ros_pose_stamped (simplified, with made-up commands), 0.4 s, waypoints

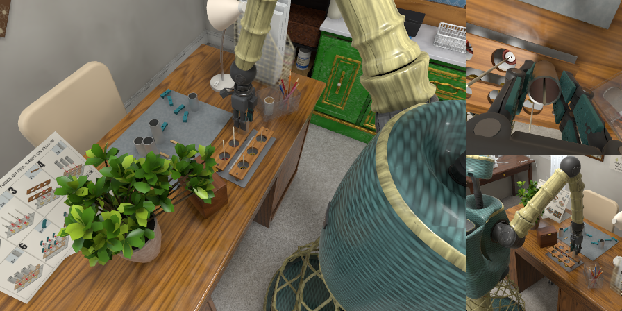R 530 -412 110, 0 -1 -100, -21 -98 1, 38. Base. Camera 296 335 942, 21 -56 -80, -95 -32 -3
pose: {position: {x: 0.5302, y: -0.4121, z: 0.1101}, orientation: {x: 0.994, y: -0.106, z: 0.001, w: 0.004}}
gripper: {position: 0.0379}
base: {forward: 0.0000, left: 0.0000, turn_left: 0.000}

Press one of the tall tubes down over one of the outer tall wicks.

pose: {position: {x: 0.5299, y: -0.4112, z: 0.1147}, orientation: {x: 0.994, y: -0.106, z: 0.002, w: 0.000}}
gripper: {position: 0.0541}
base: {forward: -0.0001, left: 0.0000, turn_left: -0.001}
